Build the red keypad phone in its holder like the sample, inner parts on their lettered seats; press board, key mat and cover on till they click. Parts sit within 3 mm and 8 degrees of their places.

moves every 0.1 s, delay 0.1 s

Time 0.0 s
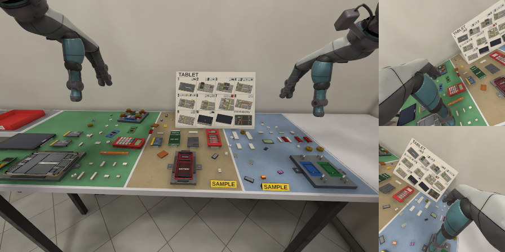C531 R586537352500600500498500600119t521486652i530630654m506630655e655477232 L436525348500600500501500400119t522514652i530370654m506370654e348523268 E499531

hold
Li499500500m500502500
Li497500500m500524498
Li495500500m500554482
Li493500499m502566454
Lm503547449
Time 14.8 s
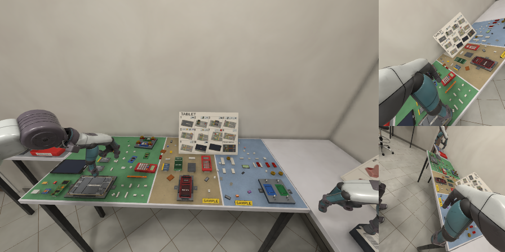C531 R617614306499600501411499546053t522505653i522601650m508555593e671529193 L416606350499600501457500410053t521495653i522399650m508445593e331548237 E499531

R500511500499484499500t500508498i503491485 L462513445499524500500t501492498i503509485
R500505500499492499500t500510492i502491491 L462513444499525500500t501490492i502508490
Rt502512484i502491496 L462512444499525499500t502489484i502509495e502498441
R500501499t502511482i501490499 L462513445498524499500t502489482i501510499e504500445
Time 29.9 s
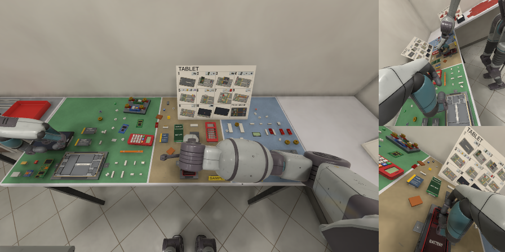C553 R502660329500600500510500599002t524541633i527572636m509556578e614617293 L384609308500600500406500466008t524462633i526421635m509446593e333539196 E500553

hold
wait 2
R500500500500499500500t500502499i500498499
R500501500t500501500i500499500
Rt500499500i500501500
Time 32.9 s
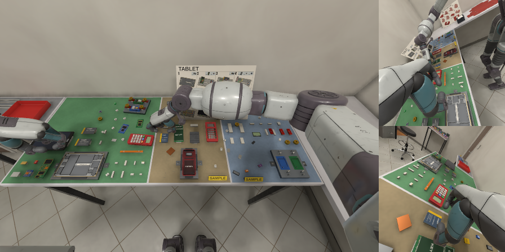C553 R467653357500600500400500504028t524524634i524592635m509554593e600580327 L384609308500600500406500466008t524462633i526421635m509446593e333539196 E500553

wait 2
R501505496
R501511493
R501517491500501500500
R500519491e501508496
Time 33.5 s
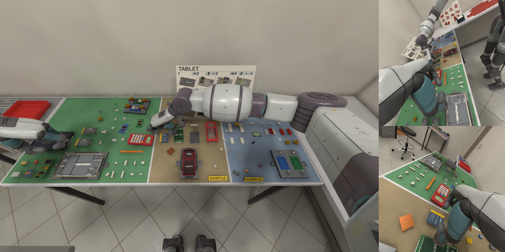C553 R468656355500600500400500505028t524524634i524592635m509554593e601582326 L384609308500600500406500466008t524462633i526421635m509446593e333539196 E500553

R500518493e500506497
R500512497
R500507500
R500505500
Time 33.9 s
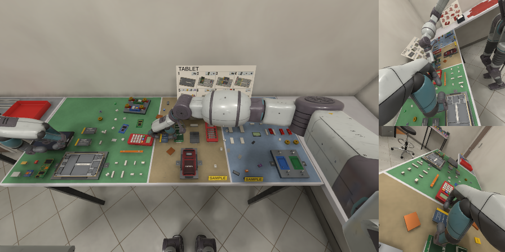C553 R468663353500600500400500505028t524524634i524592635m509554593e601585325 L384609308500600500406500466008t524462633i526421635m509446593e333539196 E500553

hold
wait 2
Rt500501500i500498500
Rt500504500i501495500
hold
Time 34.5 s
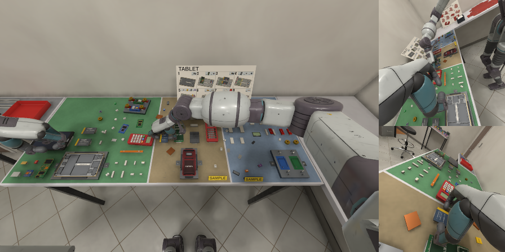C553 R468663353500600500400500505027t524525634i525591635m509554593e600585325 L384609308500600500406500466008t524462633i526421635m509446593e333539196 E500553

Rt500505500i500495500
Ri500495500
Rt500500499i500499500
Ri500498499m500500499
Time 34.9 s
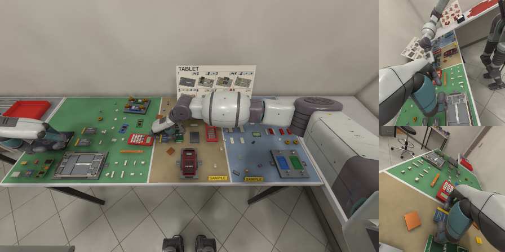C553 R468663353500600500400500505021t524528634i525586636m509554593e600585325 L384609309500600500406500466008t524462633i526421635m509446593e333539196 E500553

Rt501503498i501496498m500500496
Rt501504499
Rt500505499i501494498m500500496
R500499500m500500496
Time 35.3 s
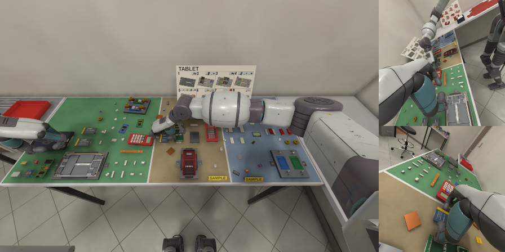C553 R468663353500600500400500505022t525528633i525586635m509554589e600585325 L384609308500600500406500466008t524462633i526421635m509446593e333539196 E500553

R500492500m500500496
R501483498m500500496
R507473491
R515470482m500500496
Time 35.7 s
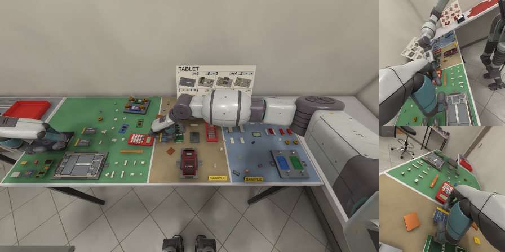C553 R468660353500600500400500505022t524528634i525586635m509554585e601584325 L384609308500600500406500466008t524462633i526421635m509446593e333539195 E500553

R526477470
R534490460m500500496e539492482
R538498454e542496477
R539500453m500501498e542497473
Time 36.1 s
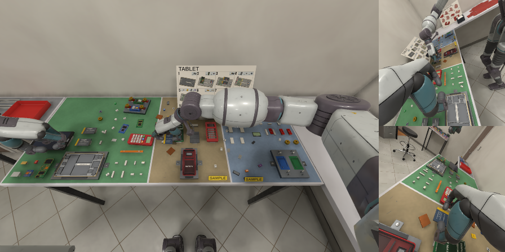C553 R480651339500600501400500505022t524528634i525586635m509554580e618579318 L384609308500600500406500466008t524462633i526421635m509446593e333539195 E500553

R539501453
R538501455
R533506460
R526511468
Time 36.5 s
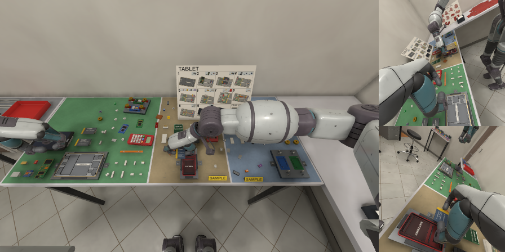C553 R496651320500600501400500505022t524528634i525586635m509555579e635579305 L384609308500600500406500466008t524462633i526421635m509446593e333539195 E500553

R516514481
R507515491
R502513497
R500509499
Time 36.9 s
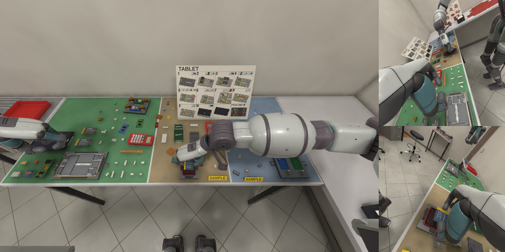C553 R501656313500600501400500505022t524528634i525586635m509555579e638581300 L384609308500600500406500466008t524462633i526421635m509446593e333539196 E500553

R500505501
R500503501
R500502500
R500501500
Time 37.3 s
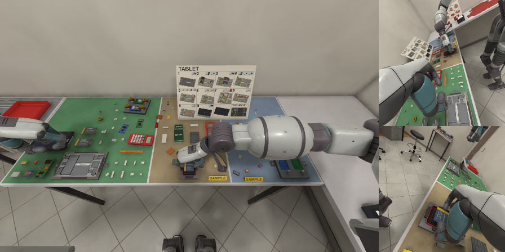C553 R501659313500600500400500505022t524528634i525586635m509555579e638582299 L384609308500600500406500466008t524462633i526421635m509446593e333539196 E500553

hold
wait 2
R501501500
R501503501500499500500
hold
